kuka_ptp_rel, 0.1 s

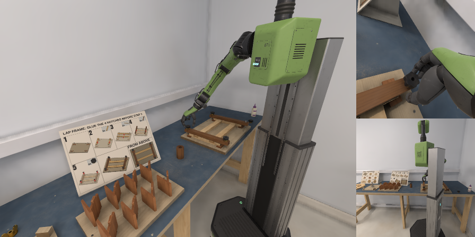R joints -49 62 111 -34 77, 276 -422 90, -2 1 -100, 94 -34 -2, 44, tips 15 20 125, 25 80 126, 7 77 126, -10 41 66. Torso joints 876. Base. Camera 693 552 567, -30 -88 -37, -94 34 -3

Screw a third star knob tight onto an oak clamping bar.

PTP_REL {A1 0.93, A2 -0.92, A3 -0.40, A4 2.92, A5 -4.56}
GRIP(38.3)
